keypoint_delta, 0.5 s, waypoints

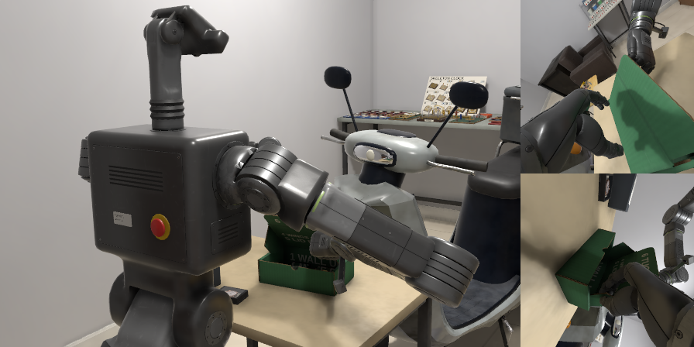R 168 528 1388, 43 46 78, -88 -1 48, 0, tips 15 40 124, 24 51 124, 8 52 123, -10 43 56, -22 41 51. L 107 478 1503, 3 100 -1, -89 3 45, 80, tips 15 1 125, 23 -94 125, 6 -94 125, -10 -40 66, -21 -39 59. Base. Camera 1407, -1 22 98, 100 4 0

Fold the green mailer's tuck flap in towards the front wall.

R501502501506501496498502500t506535481i494480488m497487492r500500500l501499501 L482515483503501497496501503t500500500i500500500m500500500r500500500l500500499 B500500500
